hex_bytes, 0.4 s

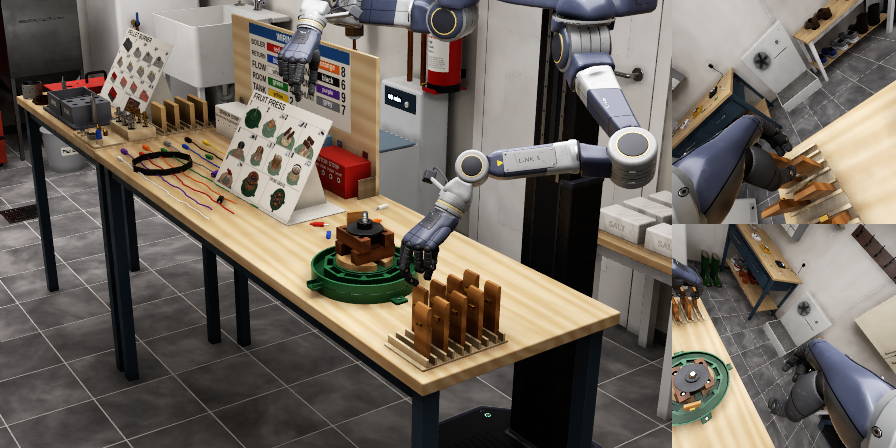R -74 546 2167, 0 100 0, -45 0 -89, 28, tips 15 17 125, 15 77 125, 6 44 74, -10 40 66, -21 39 60. L 160 827 1794, 1 100 0, 84 0 54, 20, tips 15 -29 125, 23 -64 126, 7 -64 126, -10 -40 66, -21 -40 59. Base. Camera 979, 0 37 93, 100 1 0

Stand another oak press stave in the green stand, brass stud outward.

800800800800800800B5380080080080080080080080080080080080080080080080B8078C0800800800CA1800800800800800800800800800800800800800800800800800800
